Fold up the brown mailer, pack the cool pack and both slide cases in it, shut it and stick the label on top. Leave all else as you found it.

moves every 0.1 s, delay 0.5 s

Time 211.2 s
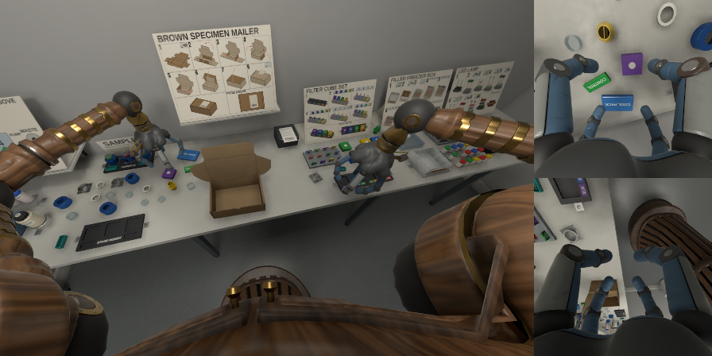C556 R574639338478597492442480421060t500460679i539500679m500540679r460500679e666556274 L378663391500600499418500443119t500570679i569500679m500431679r431500679e344584293 E492556

hold
hold
L499499498
hold
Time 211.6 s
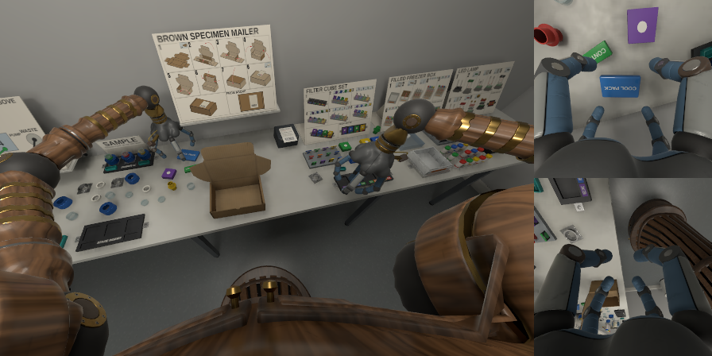C556 R574639338478597492442480421060t500460679i539500679m500540679r460500679e666556274 L384669410501600499418501442125t500572679i573500679m500427679r427500679e357586310 E492556

hold
L500500500
L499501501
L499500501
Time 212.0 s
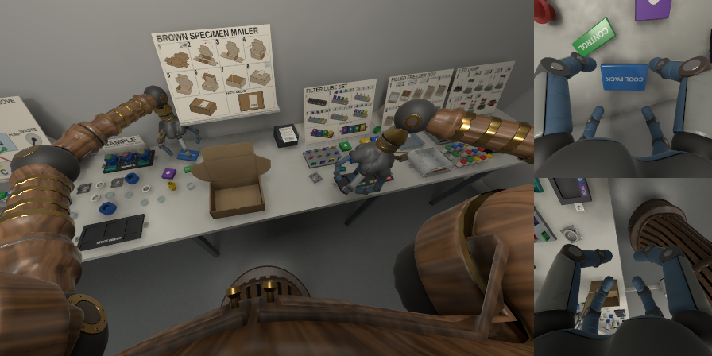C556 R574639338478597492442480421060t500460679i539500679m500540679r460500679e666556274 L387672416501600500418501443126t500573679i573500679m500427679r427500679e363587314 E492556

hold
hold
L498515499t500499500i499500500m500501500r501500500
L496529499499500501500t500498500i497500500m500503500r503500500
